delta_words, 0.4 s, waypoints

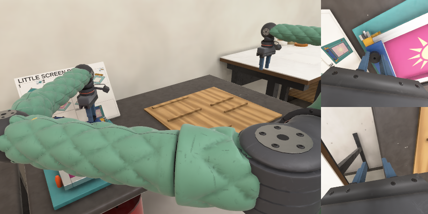R 597 435 1343, 0 100 0, -85 0 -52, 44. L -343 504 937, 0 100 1, -8 1 -100, 29. Base. Camera 1322, -2 45 89, 100 5 0

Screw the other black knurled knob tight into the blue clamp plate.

R right 0 L right 1 up 1 near 1 cw 49 close 29 B500500500
